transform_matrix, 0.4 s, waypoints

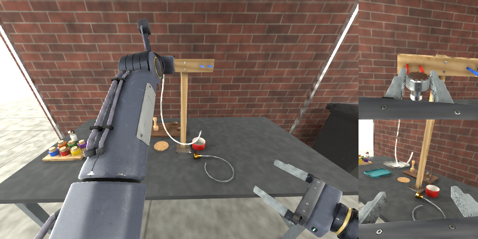R 254 -313 237, 90 44 -7, 44 -86 25, 110. L 561 -25 536, 97 -23 5, -23 -97 0, 39. Camera 61 -14 553, 88 -13 -46, -15 -99 0
right matrix: -0.051 0.443 0.895 0.254 0.256 -0.860 0.441 -0.313 0.965 0.252 -0.070 0.237; gripper: 0.110
left matrix: -0.044 -0.228 0.973 0.561 0.013 -0.974 -0.227 -0.025 0.999 0.002 0.045 0.536; gripper: 0.039

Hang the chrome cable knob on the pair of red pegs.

right matrix: -0.052 0.444 0.895 0.254 0.257 -0.860 0.441 -0.313 0.965 0.253 -0.070 0.238
left matrix: -0.048 -0.229 0.972 0.604 0.014 -0.974 -0.228 -0.030 0.999 0.003 0.050 0.544; gripper: 0.027
